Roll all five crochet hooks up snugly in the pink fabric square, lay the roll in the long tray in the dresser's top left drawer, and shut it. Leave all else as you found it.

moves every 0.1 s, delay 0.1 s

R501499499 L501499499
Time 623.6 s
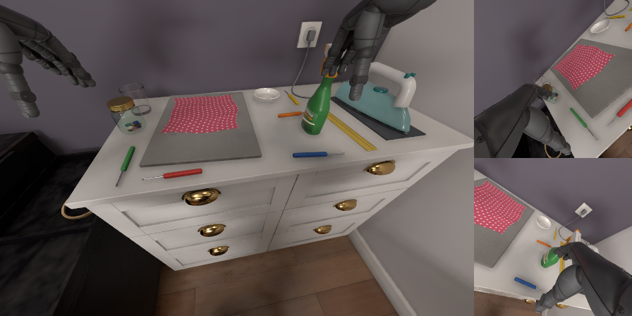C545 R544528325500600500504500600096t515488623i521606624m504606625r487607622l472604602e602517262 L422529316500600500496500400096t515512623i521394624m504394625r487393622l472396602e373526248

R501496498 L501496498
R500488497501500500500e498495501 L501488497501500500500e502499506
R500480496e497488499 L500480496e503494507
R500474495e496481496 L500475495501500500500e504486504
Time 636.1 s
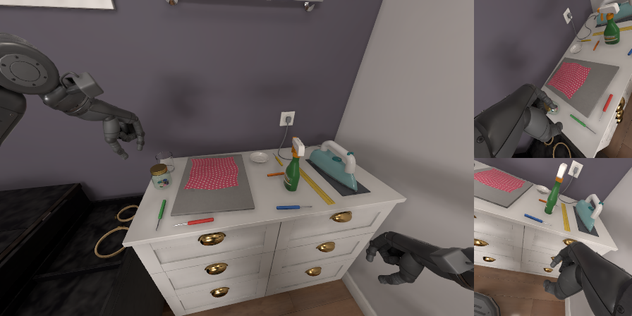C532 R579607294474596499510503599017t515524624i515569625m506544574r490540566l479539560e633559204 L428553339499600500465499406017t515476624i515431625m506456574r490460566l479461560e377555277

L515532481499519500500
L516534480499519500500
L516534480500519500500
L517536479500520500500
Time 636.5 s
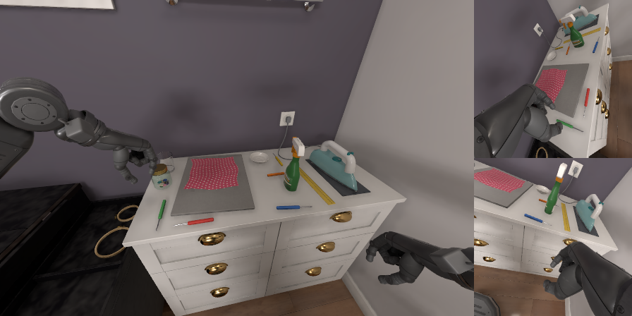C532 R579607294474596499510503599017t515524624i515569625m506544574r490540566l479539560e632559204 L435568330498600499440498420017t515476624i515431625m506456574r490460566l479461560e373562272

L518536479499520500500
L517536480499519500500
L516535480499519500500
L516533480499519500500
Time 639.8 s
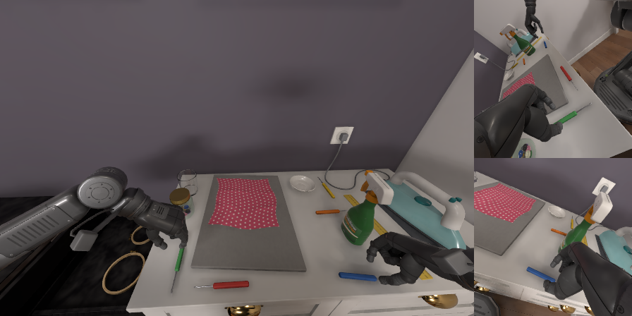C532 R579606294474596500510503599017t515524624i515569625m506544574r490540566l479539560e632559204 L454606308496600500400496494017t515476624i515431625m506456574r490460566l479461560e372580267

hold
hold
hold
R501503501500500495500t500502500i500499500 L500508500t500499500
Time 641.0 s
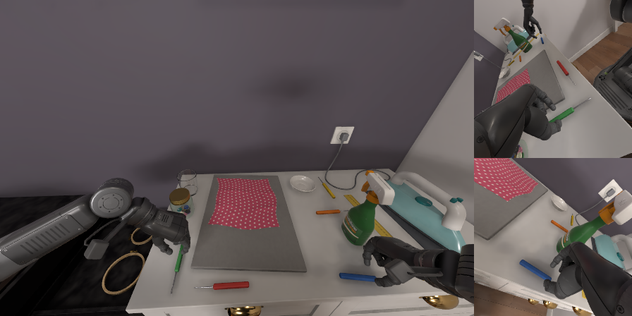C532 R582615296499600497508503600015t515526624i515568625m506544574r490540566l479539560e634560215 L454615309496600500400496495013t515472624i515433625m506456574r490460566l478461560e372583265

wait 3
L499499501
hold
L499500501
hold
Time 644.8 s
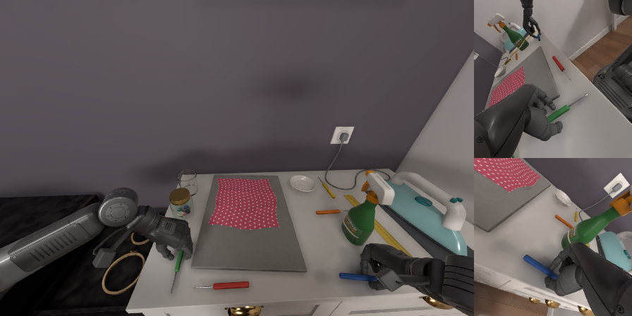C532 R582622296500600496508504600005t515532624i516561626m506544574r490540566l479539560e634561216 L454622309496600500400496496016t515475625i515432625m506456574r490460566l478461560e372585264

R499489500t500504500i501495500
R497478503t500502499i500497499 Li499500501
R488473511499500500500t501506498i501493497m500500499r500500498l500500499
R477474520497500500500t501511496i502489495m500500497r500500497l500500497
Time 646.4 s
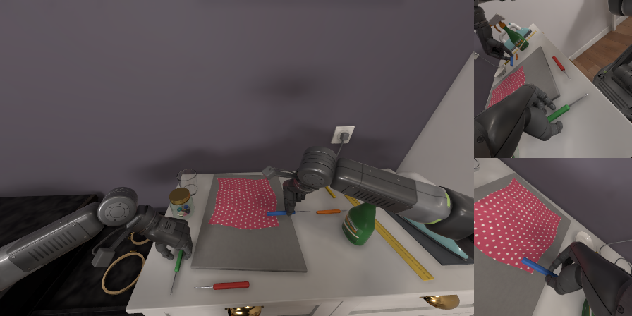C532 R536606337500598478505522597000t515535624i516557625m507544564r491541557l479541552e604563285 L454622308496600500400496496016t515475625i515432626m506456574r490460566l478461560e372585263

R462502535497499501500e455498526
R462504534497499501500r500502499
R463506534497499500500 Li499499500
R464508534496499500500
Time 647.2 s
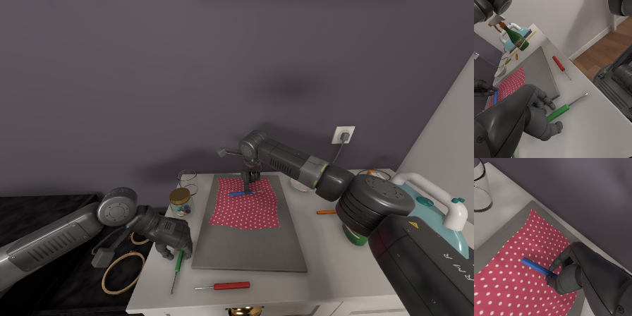C532 R505612366500594466502534594001t515535624i516557625m507545563r490543556l478542551e560564303 L454622308497600500400497496016t515475625i515431625m506456575r490460566l478461560e373585263

R501510501 Li499501500
hold
hold
hold
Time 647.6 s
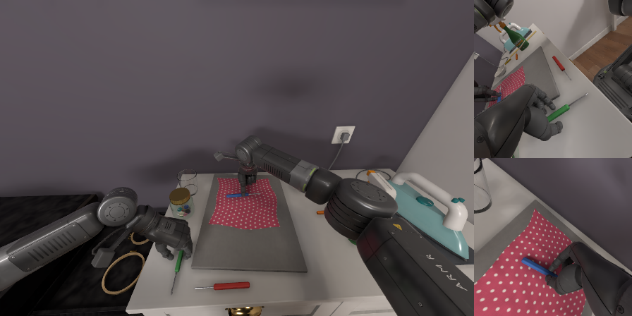C532 R503617367500594466502534594001t515535624i516557625m507545563r490543556l478542551e557566303 L454622308497600500400497496016t515475625i515432625m506456574r490460566l478461560e372585263

hold
hold
R503499498 Li500500499
hold
hold
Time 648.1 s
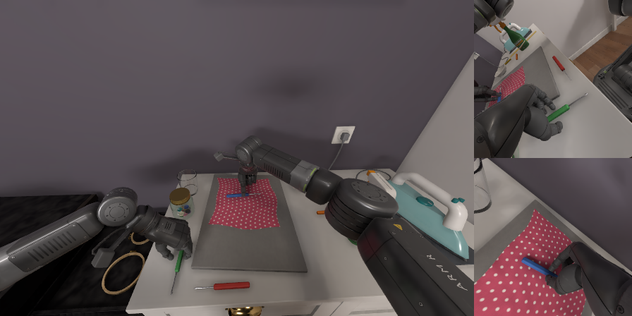C532 R503617367500594466502534594001t515535624i516557625m507545563r490543556l478542551e558566303 L455622308497600500400497496016t515475625i515432625m506456574r490460566l478461560e373585263

hold
Li500500501
Rt501508498i501491497 L501499499t500497500
Rt500503499i500497499 Lt500494500i500503501
Rt500499500i500501500 Li500504500
Rt500499500i500501500 Lt500495500i501505500
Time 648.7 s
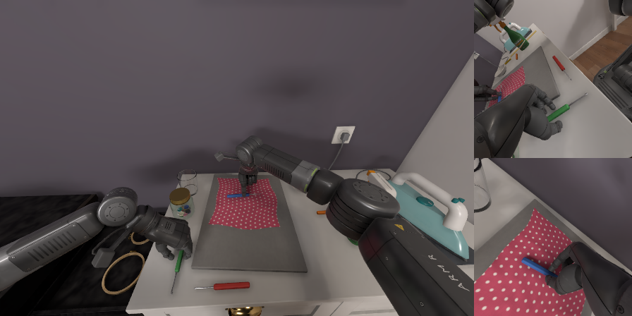C532 R503617367500594466502534594001t515535624i516557625m507545563r490543556l478542551e558566303 L455622308497600500400497496013t515472625i515432625m506456574r490460566l478461560e373585263

Rt500499500i500502500 Lt500495500i501506500
Rt501498500i500502500 Lt500495500i501506500
Rt500494500i499507500m500500502r500499501l500499501 Lt500495500i501506500
Rt500492500i499509500m500501504r500499502l500500503 Lt500495500i501507500
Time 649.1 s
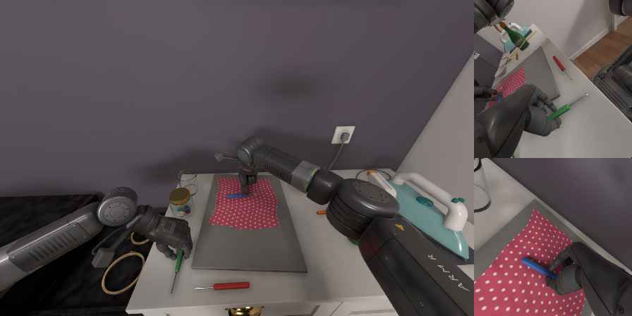C532 R503617367500594466502534594005t515533624i516560626m507545563r490543556l478542551e558566303 L455622308497600500400497496004t515466625i516437626m506456574r490460566l478461560e372585263

Rt500495500m500499505r500498506l500499504 Lt500495500i501507500
Rt500497500m500498507r500499504 Lt500497499i500506498l501500499
Rl501498504 Lt500492497i501510496m500500498r500500498l501500498
Rm499499505r500500502 Lt501487494i502514494m500500497r500500497l501500497
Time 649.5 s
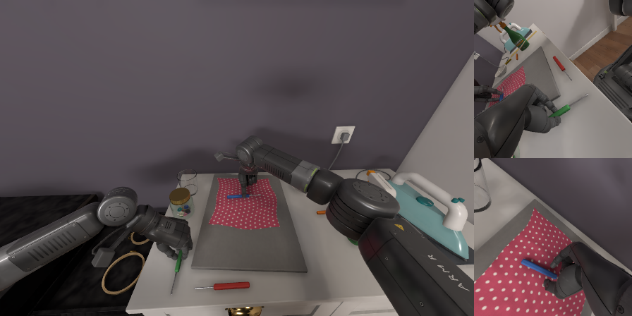C532 R503617367500594466502534594015t515526624i515568626m507544569r490541561l478541555e558566303 L455622308497600500400497496000t515463625i516440627m506456574r490460566l478461560e372585263

Rl501499503 Lt501486495m500500497r500500497
Rr500500502 Li502514495m500500497r500500497l501500497
Rr500500502l500500502 Lm500500497r500500497
Rr500500502 Lm500500497r500500497l500500498
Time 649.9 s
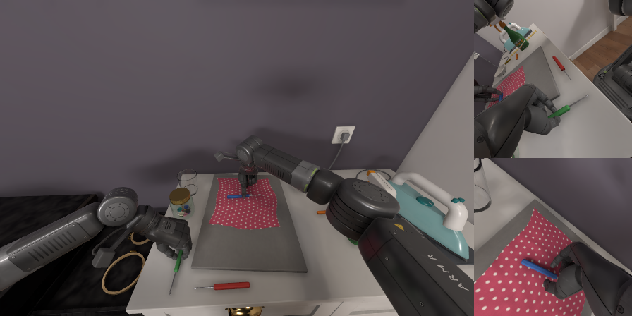C532 R503617367500594466502534594015t515525624i515569626m506543573r490541563l479539558e558566303 L455622308497600500400497496000t515462624i516441625m506456571r490460563l479461557e373585263

R501497499m500501501r500500502 Lm500500497r500500497l500500498
R501488499
R502478499r500499501 L501498499m500500497r500499497l500499498
R510471496501499497500e507482499 L501488500
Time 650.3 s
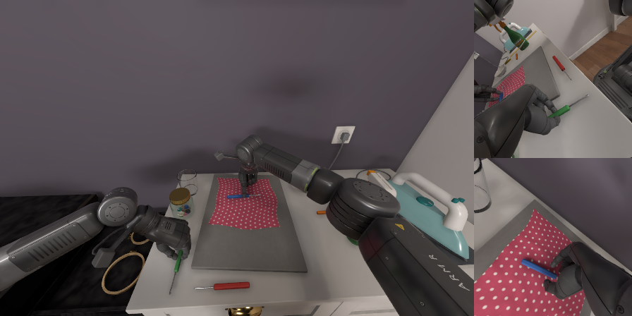C532 R503616367500594466502534594016t515525624i515569626m506543574r490541565l478539560e558565303 L455622308497600500400497496000t515462624i516441625m507456568r490460559l479460554e373585263

R520469493503498494500e517480498 L502477501500499500500m500500497l500499498
R533473490505497492500e530483495 L507473506499494501500
R543481487506496490500 L512476513498488502500m500499498r499499499l500499499
R548487485506496490500 L515481518497484503500
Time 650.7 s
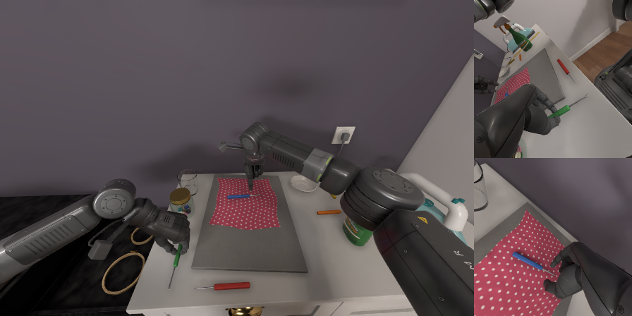C532 R512604365508595471502529596016t515525624i515569626m506544574r490540566l478539560e566558302 L456615309496600499400496492000t515462624i516441625m507456564r490459557l479459552e374583266

R549492485506496491500 L516487520497482503500
R549495485505497491500 L517490523498481503500i502513496m500500499r500498499
R548497484504497491500e540495482 L519492525498481503500
R548500484505497492500e539496480 L521493527497481503500
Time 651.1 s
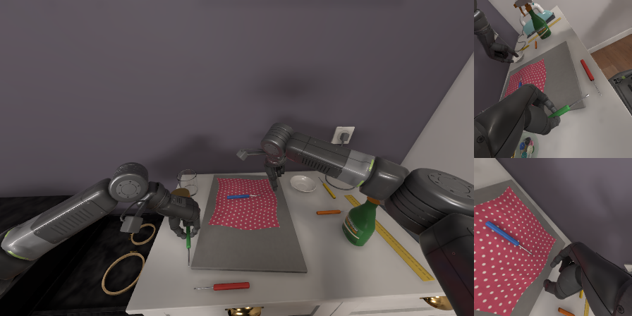C532 R533600359523595481500520598016t515525624i515569626m506544574r490540566l478539560e585556296 L462609318493599493406491467000t515462624i516441626m507455563r490458556l478458551e380583276

R550502485505497492500e539499477 L523494530497481503500
R550506485505496491500 L524494531498481504500
R547509485505496490500 L524496532498482504500
R545514485506496490500 L525497533498482503500
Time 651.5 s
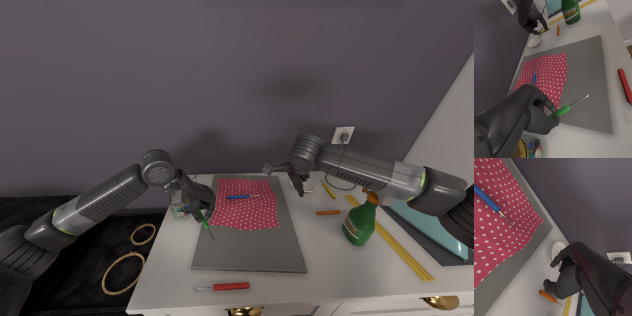C532 R554602354536593490497512599016t515525624i515569626m506544574r490540566l478539560e601556287 L471607331491599486420484443000t515462624i516441626m507455563r490457556l478458551e392582288

R541518486507496489500 L524498533497481503500
R529520489505497492500 L524499533498481503500
R515519494502498496500 L524501533498482503500
R506511498 L522502532498482503500
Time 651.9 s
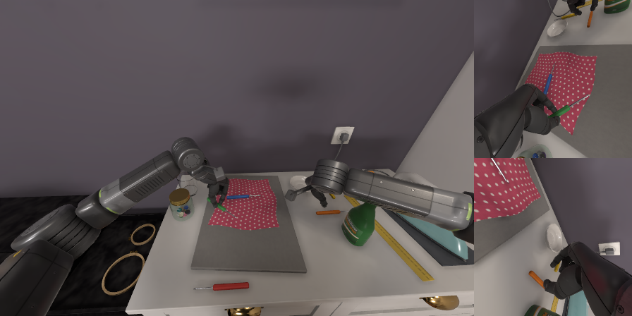C532 R570608349548588499493505600016t515525624i515569626m506544574r490540566l478539560e613560277 L480606344491597479437478426000t515462624i516441626m507455563r490457556l478458551e407579298

R501503499500500499500 L521502531498481503500
L519503529498481503500
L518505526498482503500
L516505523498482503500
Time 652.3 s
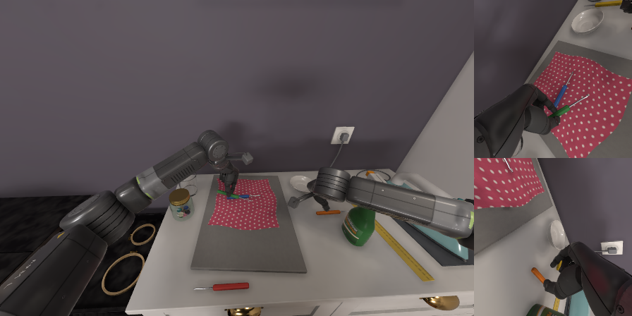C532 R573612348550587500492504600016t515525624i515569626m506544574r490540566l478539560e613561275 L491608359493596472464472411000t515462624i516441626m507455563r490457556l478458551e424575304

R499499499 L514507520498482503500
L512509518498482502500
L510511515498484502500
L505514510499491502500t502487495
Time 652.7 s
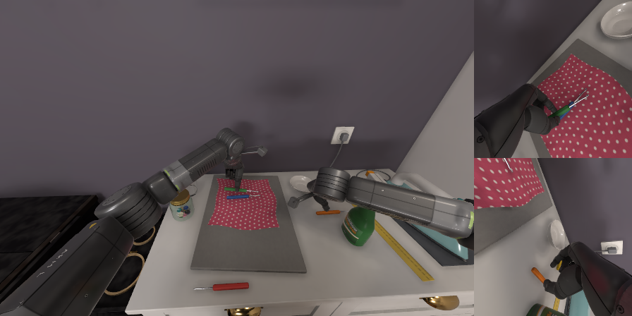C532 R573612348550587500492504600016t515525624i515569626m506544574r490540566l478539560e613561275 L497611368498594467490467406000t515462624i516441626m507455563r490457556l478458551e440572307

L502515504500497501500
L499510500
L499503499
hold
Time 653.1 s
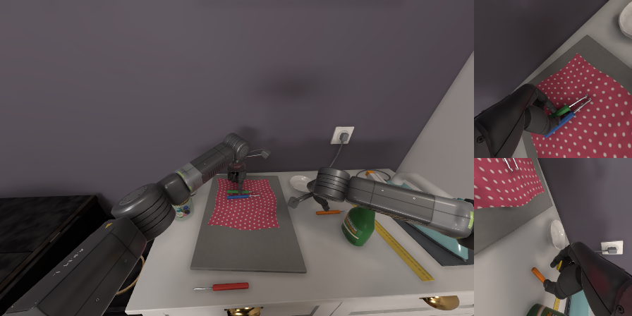C532 R573612348550587500492504600016t515525624i515569626m506544574r490540566l478539560e613561275 L499617371499594465499465406000t515462624i516441626m507455563r490457556l478458551e446572306

hold
hold
hold
R498498499 L499498498
hold
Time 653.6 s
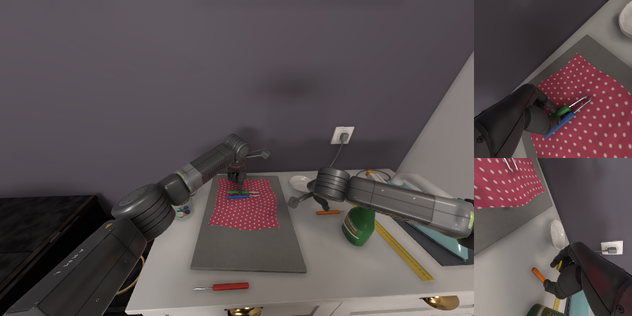C532 R573612348550587500492504600016t515525624i515569626m506544574r490540566l478539560e613561275 L499617371499594466498466406000t515462624i516441626m507455563r490457556l478458551e446573306

hold
hold
R497509498e500501501 Lt501494498i501507498
R495519497501500500500e498505503 Lt499500500i500501500e499497500
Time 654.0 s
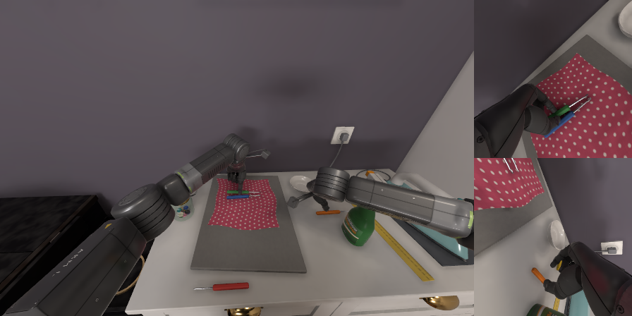C532 R572612348550587500492504600016t515525624i515569626m506544574r490540566l478539560e613561276 L499617371499594466498466406000t515462624i516441626m507455563r490457556l478458551e446573306

R495519498 Lt500501500i500499500
R497513498 Lt500501500i500498500
R498512498 L499499498t501501500i500498500
R499510499500499500500 L499497498t500502500i499498500
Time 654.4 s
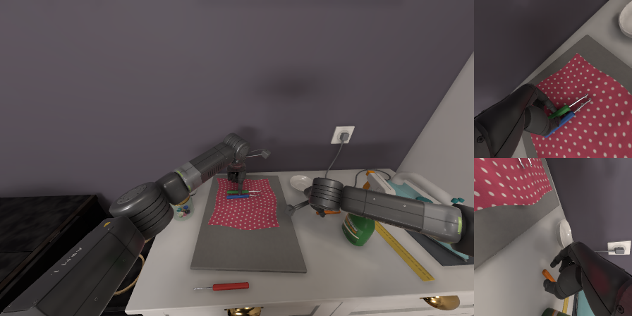C532 R571620347550587501492503600016t515525624i515569626m506544574r490540566l478539560e612563276 L499617371499594465498465406003t515464624i515438626m507455563r490457556l478458551e445572306

L499487498t500509500i499493499m500501504r500502504l500502502
R500501499 L498476496t500509500r500501504l501503503
L497469485503500500500t500507500m500501508r500502507l501502505
L495469472504499500500i500499500m499500505
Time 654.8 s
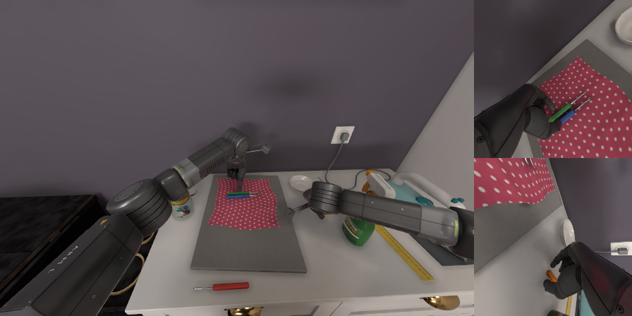C532 R571622348550587502491503600016t515525624i515569626m506544574r490540566l478539560e612565276 L499610369499594466498466406013t515472624i515432625m507456566r490458559l479461554e445570307

L493474459505499499500m499499504r500500503
L492482449506499499500t500501500m500500502r500500502l500500502e463505497
Ri500499499 L491489444506498500500m500500502r500500502e465506495
L491492443505498500500m500500502l500500502e470500495
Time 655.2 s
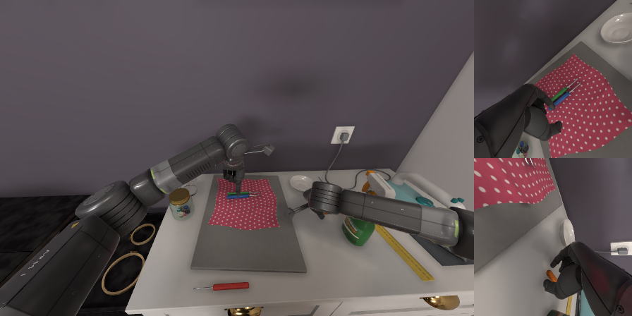C532 R571622348550587502491503600016t515525624i515569626m506544574r490540566l478539560e613565276 L497601352500597475500475403016t515474624i515431625m506456571r490459564l479461557e430570306

L492495442504499500500m500500502r500500502e471488495
R499499499 L492497442504499500500l500500501e473476495
L492501443504499500500e478471495
Ri500499500 L491503442504499500500m500500501e484468495
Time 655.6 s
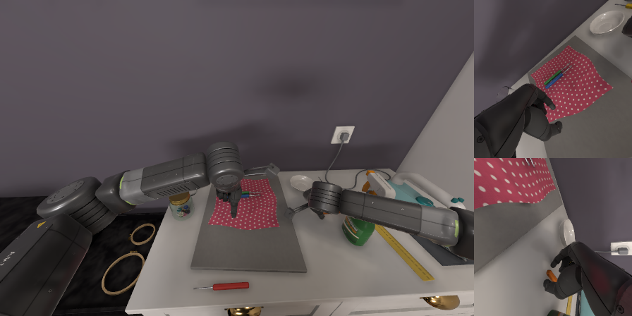C532 R571622348550587501491503600016t515525624i515569625m506544574r490540566l478539560e613565276 L494599328501599483502483401016t515474624i515431625m506456573r490459566l478461559e418566304

Ri500498501 L491506443504499500500e491472496
L492509443505499500500e498473498
L493514444505499500500e510469499
L493519449505498500500e519469501
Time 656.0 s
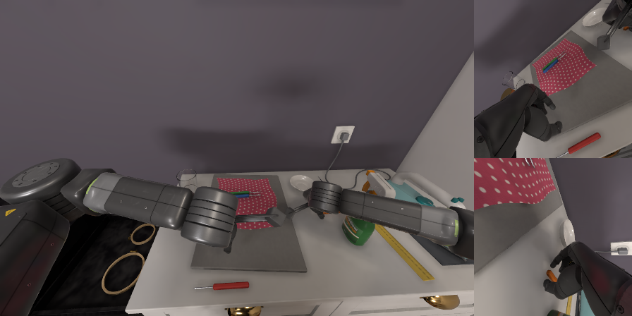C532 R571622348550587501491503600016t515525624i515568626m506544574r490540566l478539560e613565277 L490602305501600492503492400016t515474624i515431625m506456574r490459566l478461559e413554302

L494522463504499500500e520485503
L496521478502500501500
L498513490
L499504496500500500500
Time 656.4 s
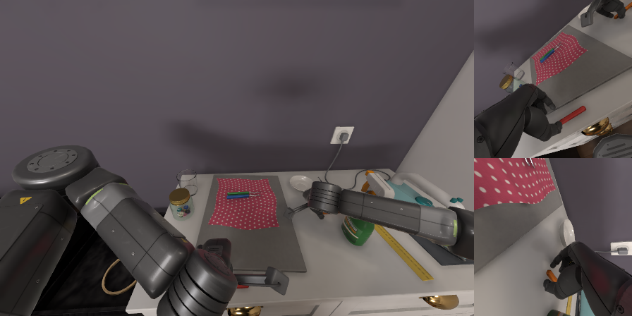C532 R571622348550587502491503600015t515525624i515568626m506544574r490540566l478539560e612565277 L488611292501600497504497400016t515474624i515431625m506456574r490459566l478461559e420547304

Ri501500499
L500499499
Rt500502500i501495500 L500501500
Rt500505500i500497500 L501510500
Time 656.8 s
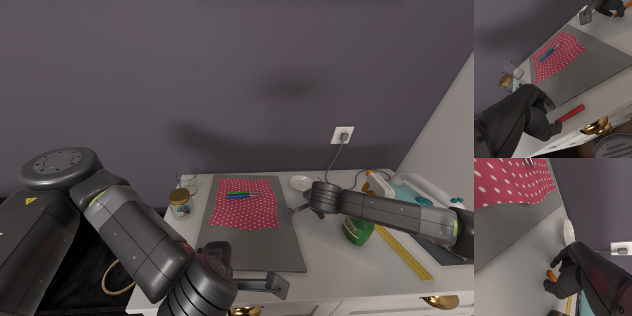C532 R571622348550587502491503600015t515525624i515568625m506544574r490540566l478539560e612565277 L488612291501600497504497400016t515474624i515431625m506456574r490459566l478461559e421548304

Ri500496500 L501518499499499500500
Rt500504500i500495500 L501518499
Rt500504500 L501514499
Ri501494500 L500511499
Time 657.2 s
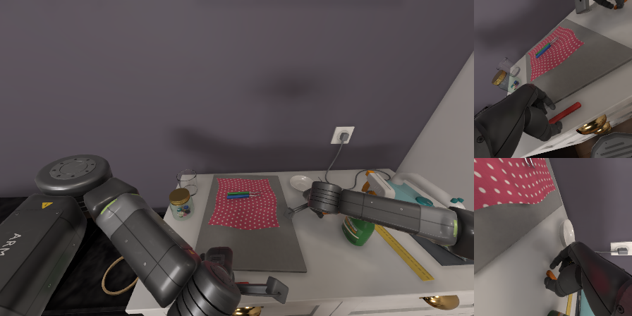C532 R571622348550587502491503600008t515531624i515564626m506544574r490540566l478539560e612565277 L489619291501600496505496400016t515474624i515431625m506456574r490459566l478461559e423553305

Rt500504500i501493499 L499509499
Rt500504500i501493499 L499505499
R500498499t500504500i501494500
R499489499t500501499i500497499
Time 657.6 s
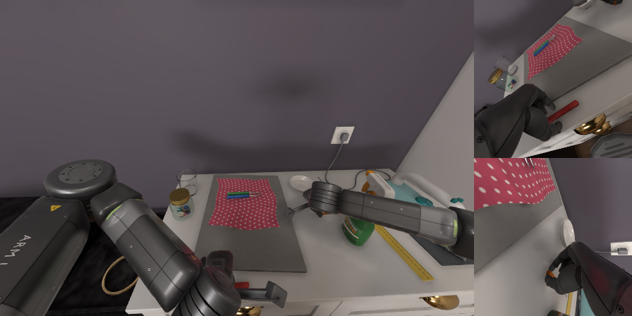C532 R571622348550587502491503600002t515534625i516559626m506544574r490540566l478539560e612565277 L489622291501600496505496400015t515474624i515432625m506456574r490459566l478461559e424556306

R496478501t500506498i501493497m500500498r500501499l500500499
R483473506499501501500t501509497i502491496m500500497r500500497l501500497
R469475510498502503500t501506498i501496498m500500497
R458481514498503504500m500500497r500500497l501500497e470491527
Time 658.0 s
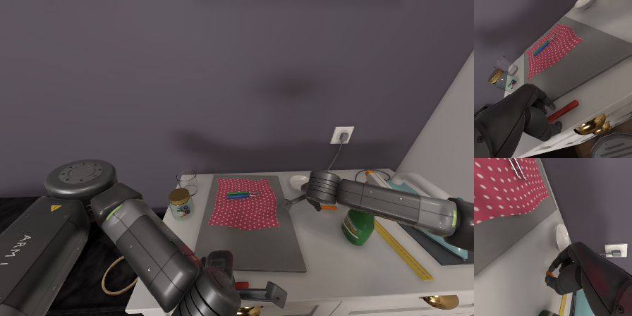C532 R566614350549587500492504600001t515534624i516557625m506544572r490540564l479539558e611562279 L489622291501600496505496400016t515474624i515431625m506456574r490459566l478461559e423556306

R453487516498503505500i500496499m500500497r500500497e464492529
R450490517497502504500t500504499m500500497r500500497l500500498
R450493517497502504500
R450494517499502504500m500500497r500501498l500501498
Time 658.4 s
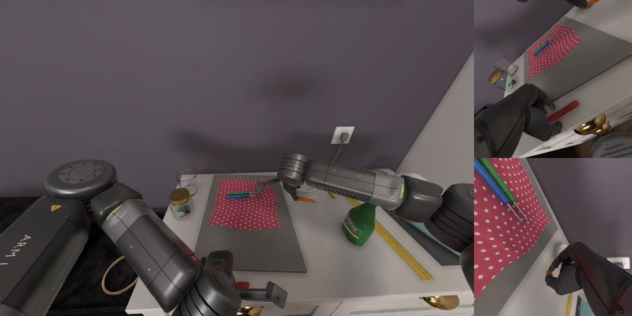C532 R547609356543590494495508600001t515535624i516558625m506544569r490540561l479539555e596559290 L489622291501600496505496400015t515474624i515432625m506456574r490459566l478461559e424556306

R451496516499502504500
R450497516498501504500e454499517 Li501500500
R451498517498501503500e450498515
R451498517499502503500t501506499r499501499e448499512
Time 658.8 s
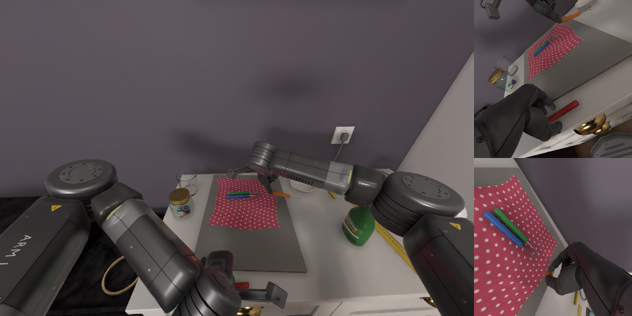C532 R525608364537592490497511599001t515535624i516558625m506544566r490541559l479540554e577560299 L489622291501600496505496400015t515474624i515432625m506456574r490459566l478461559e424556305

R451499517499502504500t501507498i501494498m500500499l500501499
R451498517499502505500t501508498i501492498m500500498r500501498
R453499516498502504500t501509497i501491497m500500497r500501498l500501498 Li499500500
R459500514498502504500t502510497i502490496
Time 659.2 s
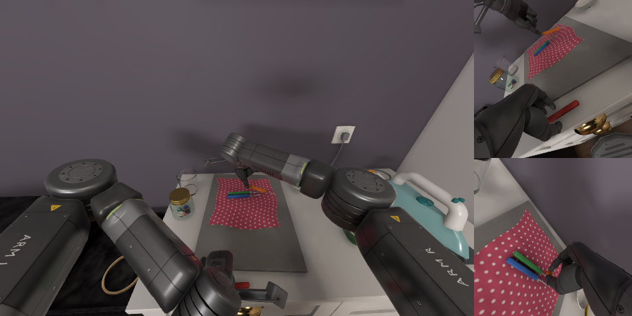C532 R504608371531594486500514599001t515535624i516558625m506545565r490542558l478541553e553560303 L489622291501600496505496400015t515474624i516432625m506456574r490459566l478461559e424556305

R466501512499502504500t502512496i502489496r500501499
R475503510499502504500 L501500499500500501500
R484507506t501511496m500501499 Le502496500
R493511502t501509497i501490496 Li499499501
